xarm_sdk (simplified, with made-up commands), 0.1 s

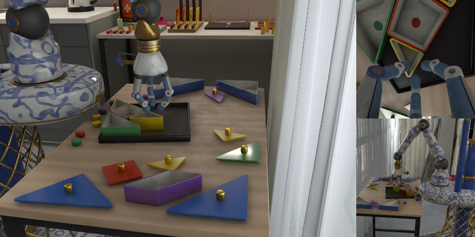R 421 -50 68, 0 1 -100, 61 79 1, 24, tips 0 -20 147, 17 10 147, -17 10 147. Base. Camera 679 -902 409, -20 90 -40, 98 20 -3
arm.set_servo_cartesian([421.5, -49.6, 68.1, 179.3, -0.3, 142.4])
arm.set_gripper_position(144)
arm.move_thumb(0.0, -20.0, 146.6)
arm.move_index(17.3, 9.9, 146.8)
arm.move_middle(-17.4, 10.2, 146.7)
base.move(0.0, 0.0, 0.0)

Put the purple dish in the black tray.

arm.set_servo_cartesian([430.3, -75.0, 81.7, 179.6, -0.4, 134.6])
arm.set_gripper_position(143)
arm.move_thumb(0.0, -20.6, 146.1)
arm.move_index(17.7, 9.9, 146.5)
arm.move_middle(-17.5, 10.1, 146.5)
base.move(-0.1, -0.1, 0.0)
